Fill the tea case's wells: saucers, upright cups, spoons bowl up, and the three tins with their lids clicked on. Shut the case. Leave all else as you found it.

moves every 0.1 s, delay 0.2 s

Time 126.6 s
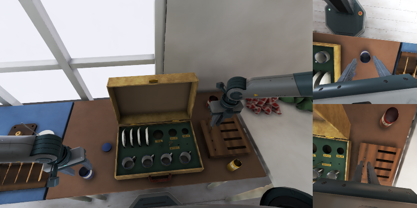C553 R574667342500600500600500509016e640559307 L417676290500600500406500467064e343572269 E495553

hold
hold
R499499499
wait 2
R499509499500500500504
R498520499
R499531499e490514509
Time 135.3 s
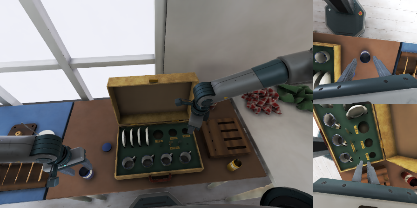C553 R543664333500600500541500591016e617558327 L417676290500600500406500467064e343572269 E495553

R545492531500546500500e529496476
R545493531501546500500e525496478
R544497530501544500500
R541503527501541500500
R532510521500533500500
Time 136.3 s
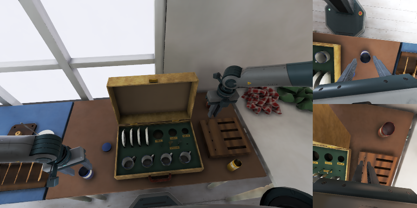C553 R573666354500600500600500509016e635558312 L416676290500600500406500466064e343572269 E495553

hold
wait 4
R499499499
hold
hold
hold
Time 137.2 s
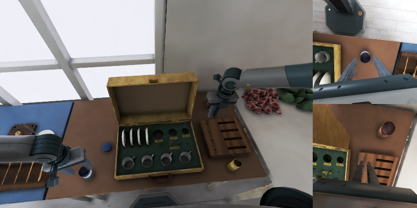C553 R573667354500600500600500509016e635559312 L417676290500600500406500467064e343572269 E495553

R499510499500500500504
R499521499e491510507
R499531499e489516508
R499534499e489516508
R500531499
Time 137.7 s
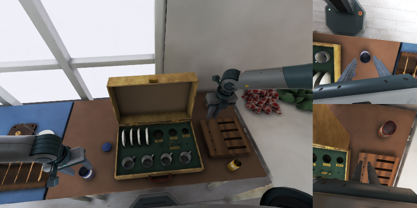C553 R573671354500600500600500509020e634562313 L417676290500600500406500467064e343572269 E495553

R500524499
R500516499
R500510499
hold
hold
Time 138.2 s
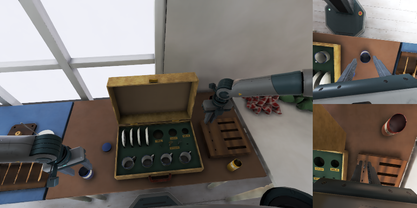C553 R572682354500600500600500509020e631567315 L417676290500600500406500467064e343572269 E495553

hold
hold
R500499499500500500480
hold
hold
hold
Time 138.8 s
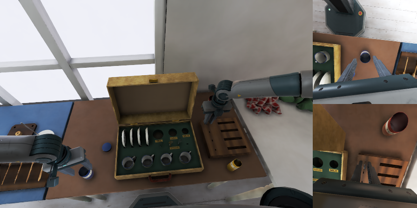C553 R572683354500600500600500509007e631567315 L417676290500600500406500467064e343572269 E495553

R500494499
R500484499
R499474498500499500500
R498467496500497500500
R492469491500489500500
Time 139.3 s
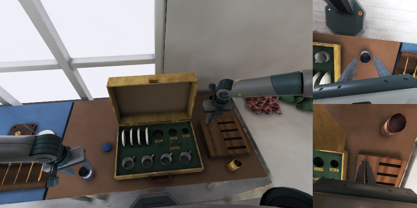C553 R573679354500600500600500509004e632565314 L416676290500600500406500467064e343572269 E495553

R484474484500477500500e498485504
R477482477500466500500
R471486473500459499500
R469490470499456499500
R468491470499455500500e483494516
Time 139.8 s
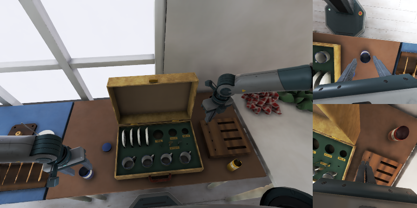C553 R566670347500600501591499542004e632560315 L417676290500600500406500467064e343572269 E495553

R469492469499455500500e483494516
R469493469499455500500e481495517
R468494469500455500500e477495519
R468497468500455500500e474498520
R470501470500457500500e473499520
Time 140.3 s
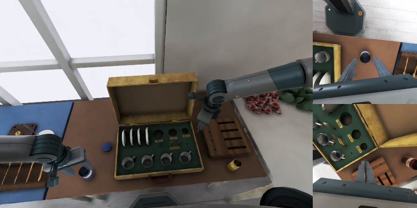C553 R552666335501600501545499589004e625557322 L417676290500600500406500467064e343572269 E495553

R473506473499461500500e471504519
R479511479499469500500e474506516
R487516486499481500500
R494516493
R499513497500497501500
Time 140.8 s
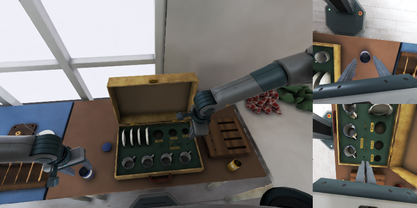C553 R542669325501600500496500600004e616558328 L417676290500600500406500467064e343572269 E495553

R500507499
R501503499
hold
hold
hold
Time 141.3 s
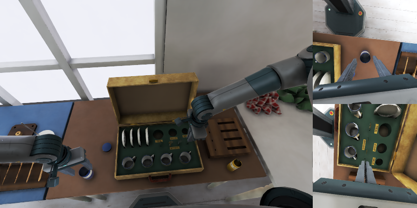C553 R541673325500600500491500600004e613562329 L417676290500600500406500467064e343572269 E495553

R500502499 L500510499500499500504
R500504499 L499521499
R500505499 L499526499
R500505500 L500524499
R500505500 L500517499
R501504499e500509498 L501511499
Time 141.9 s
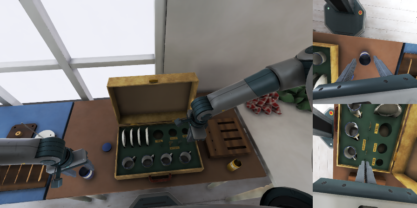C553 R541675325500600500491500600004e613563329 L416684289500600500406500466068e344576270 E495553

R501503499e501509498 Le503501505
L501502499
R501503499
hold
hold
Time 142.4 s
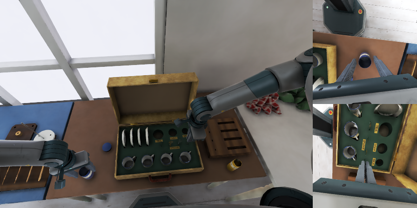C553 R541676325500600500491500600004e614565329 L416687290500600500406500466068e345577272 E495553

hold
hold
hold
L500499499
hold
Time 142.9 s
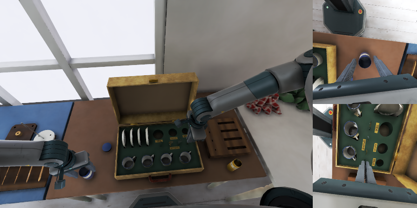C553 R541676325500600500491500600004e614565328 L416687289500600500406500466068e345577271 E495553

hold
R500507499
R500514499
R500520499
R501519499
R501513499 L500500499
hold
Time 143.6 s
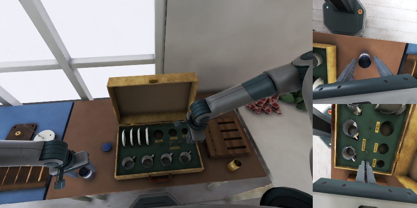C553 R541681325500600500491500600004e613569328 L416687289500600500406500466068e345577271 E495553

hold
hold
hold
hold
R500500499500500500512
hold
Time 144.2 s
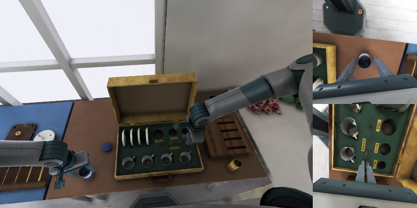C553 R541683325500600500491500600004e613571328 L416687289500600500406500466068e345577271 E495553

hold
hold
R501498499
R501490499
R501479499
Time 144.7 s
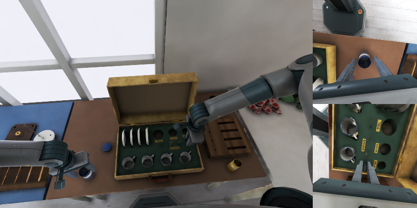C553 R541683325500600500491500600016e612571328 L416687289500600500406500466068e345577271 E495553

R500467499e503478502
R500461499e504471503
R500462499e503473502
R501469499
R501481499
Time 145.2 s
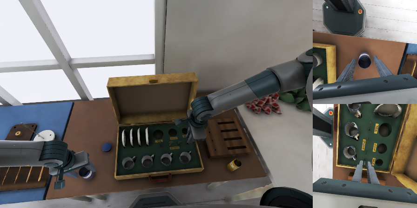C553 R541673325500600500491500600016e614564328 L416687289500600500406500466068e345577271 E495553

R501491499 L501499499
hold
hold
hold
R500499499500500500540 L500499499500500500460
R500499499500500500540 L500499499500500500460
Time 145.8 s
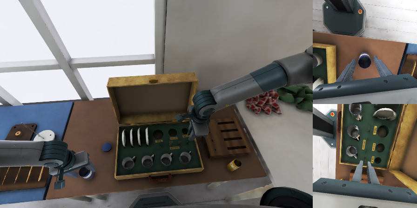C553 R541667325500600500491500600016e616559328 L416687289500600500406500466068e345577271 E495553

R500499499500500500540 L500499499500500500460
L501499499500500500490
L501499499500500500490
L501499499500500500490
R507498496 L501493500
R517494490500498500500 L503481501
R533493482500496500500 L511466505500500501500
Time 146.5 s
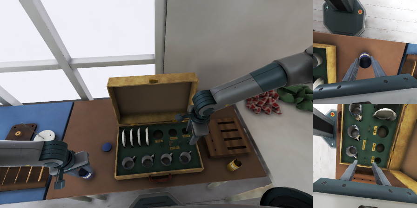C553 R541666325500600500491500600057e615559328 L416687289500600500406500466045e345577271 E495553

R550494473500493500500e551502460 L524453510
R563499465500491500500e566511441 L540451517
R571502461500490500500e571511427 L554457524
R573504461500490500500e568507418 L563466529
R573504461500490499500e562502412 L567474532
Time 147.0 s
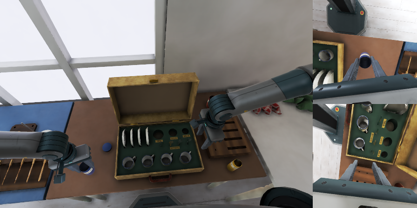C553 R558665315500600500483500598057e638560310 L425672294500600500406500466045e350573282 E495553

R568505462500491499500e553500410 L568478532
R563506464500491499500e542496414 L568479532
R551509471500493499500e528494434 L568480532
R534512481 L568480533501501499500
R517513490500498500500 L568480533
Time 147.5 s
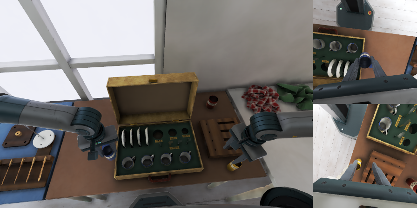C553 R584667301500600500470500595057e656560279 L450662306499600499406499466045e368574305 E495553

R506510496500499500500 L568480533
R501506498 L568480533e566489535
L569480532
R499501498 L568480532
L568480532
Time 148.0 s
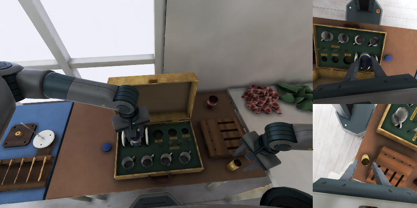C553 R593672296500600500466500594057e660560268 L482653322499600500406499466045e402570326 E495553

L568485532
L568495532
L561514529
L548537523
L531554515
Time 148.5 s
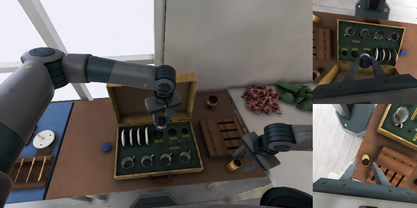C553 R593672296500600500466500594057e660560269 L511648336499600499406499467045e430569333 E495553

L515560508
L505553503
L499540500
L498527499
L498516499
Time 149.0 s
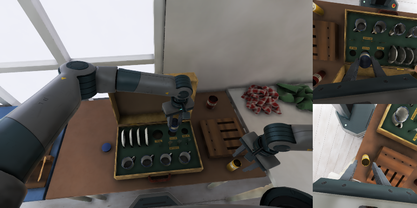C553 R593672296500600500466500594057e659560269 L522669341500600500406499466045e440582330 E495553

L499509498
hold
hold
hold
hold
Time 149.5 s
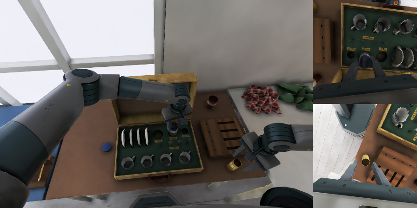C553 R593672296500600500466500594057e660560269 L522675341500600500406500467045e441584329 E495553

hold
hold
R498499499 L498498499
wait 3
L499499499
hold
hold
R500510501 L498502500500499500500
R500520502 L498506500
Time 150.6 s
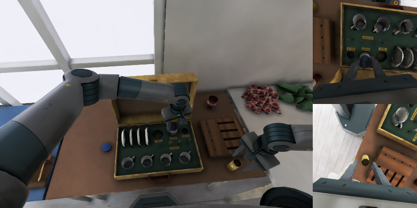C553 R593672296500600500466500594057e659560269 L522675341500600500406500467045e440584329 E495553

R499526502 L498513500
R499524501 L498518500
R499518500 L499523499
R499511499e498508503 L498525499
R499505499e499506500 L498518499
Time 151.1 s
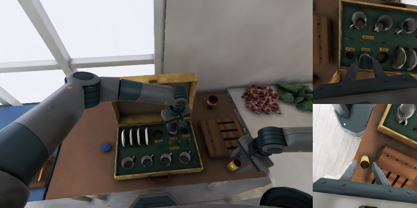C553 R593681297500600500466500594057e658563273 L521679341500600500406500466045e441586328 E495553

Re500504498
hold
R499499499
L498500499500500500500
hold
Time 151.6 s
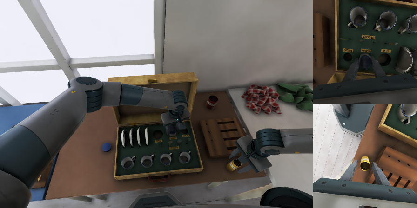C553 R593683297500600500466500594057e657565274 L521685341500600500406500466045e442590327 E495553

R499499499500500500460 L499500499500500500511
R499499499500500500460
R499499499500500500460
R499499499500500499490 L500499499
R499492500500499499490 L499493499
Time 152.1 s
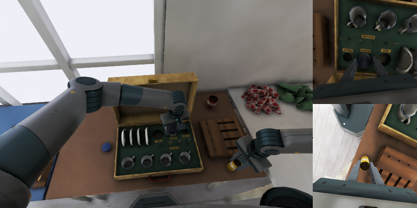C553 R593683297500600500466500594034e657565274 L521685341500600500406500466056e442590326 E495553

R497480501500499500490 L499482499
R490467507500496500500 L493469498500497500500
R477458517500491500500 L482461495498491499500
R464458529500485500500 L464461492497481498500
R452467539500481500500e475498556 L445469489495472497500
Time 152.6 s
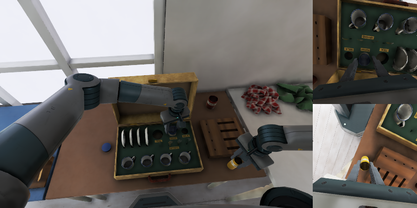C553 R590674299500600500462500592034e657563274 L519677341500600500407500462056e438586329 E495553

R444477545500478499500e463502571 L432478487494465496500
R441486548500476499500 L426485485493461495500
R440490549500476500500 L425489484493459494500
R441492549500476500500 L425490484494459494500
R441492549501476501500 L425490485495460493500
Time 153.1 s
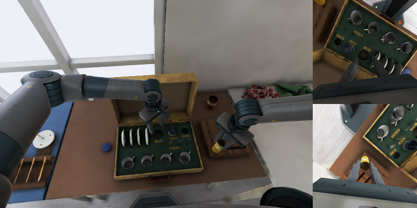C553 R568665318501600500435501576034e644564300 L493668336509599494436501423056e405584323 E495553

R440494548501475501500e442495557 L425490486496460493500
R443499546501477501500e442498550 L424490489497459492500
R450507541501479500500 L424491493498459492500
R463513530501485500500 L426490506500460492500
R479517517501491500500 L431489522500462493500
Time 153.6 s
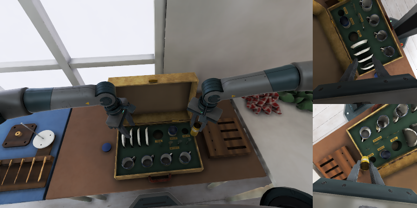C553 R545664339500600500413501549034e621563323 L462664331523597498492500400056e369583301 E495553

R491516507 L441489540501467494500e467485465
R499513501 L453490556501473496500
R501508500 L465491568502479497500
L473492574502483497500
L477492576502486498500
